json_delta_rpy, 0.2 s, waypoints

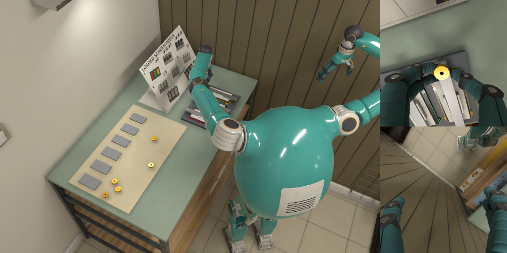R 267 -350 1153, 0 0 -100, 0 100 0, 126, tips 0 -75 146, 12 74 147, -12 74 147. L 636 160 861, 0 0 -100, 50 -87 0, 26, tips 0 22 145, 12 -21 147, -12 -21 147. Base. Camera -711 571 2262, 60 -15 -79, -23 -97 0

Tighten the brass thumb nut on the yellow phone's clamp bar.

{"right": {"position": {"x": 0.0, "y": -0.3, "z": 0.1}}, "left": {"position": {"x": 1.5, "y": 1.2, "z": 0.0}, "rotation": {"roll": -0.2, "pitch": 0.1, "yaw": 28.4}, "thumb": {"thumb_x": 0.0, "thumb_y": 0.8, "thumb_z": 0.0}, "index": {"index_x": 0.0, "index_y": -0.2, "index_z": 0.0}, "middle": {"middle_x": 0.0, "middle_y": 0.2, "middle_z": 0.1}}}
